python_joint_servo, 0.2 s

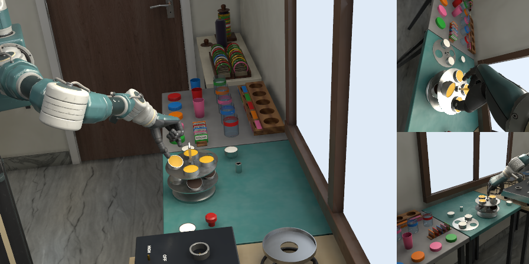R joints 100 75 -127 127 34 -39 30, 471 -241 965, 25 -28 -93, 74 68 -1, 39, tips 15 10 124, 15 83 125, 7 44 75, -10 40 66, -22 39 60. Torso joints 777. Base. Camera 125 -1631 1745, 26 85 -46, 94 -34 -9
arm.servo_j([1.749, 1.304, -2.216, 2.209, 0.600, -0.682, 0.520])
arm.gripper.move(0.039)
arm.move_thumb(0.015, 0.010, 0.124)
arm.move_index(0.015, 0.083, 0.125)
arm.move_middle(0.007, 0.044, 0.075)
arm.move_ring(-0.010, 0.040, 0.066)
arm.move_little(-0.022, 0.039, 0.060)
torso.move(0.777)
base.move(0.000, 0.000, 0.000)

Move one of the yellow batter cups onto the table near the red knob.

arm.servo_j([1.698, 1.346, -2.196, 2.216, 0.486, -0.617, 0.593])
arm.move_middle(0.006, 0.044, 0.075)
arm.move_ring(-0.010, 0.041, 0.066)
arm.move_little(-0.021, 0.039, 0.059)
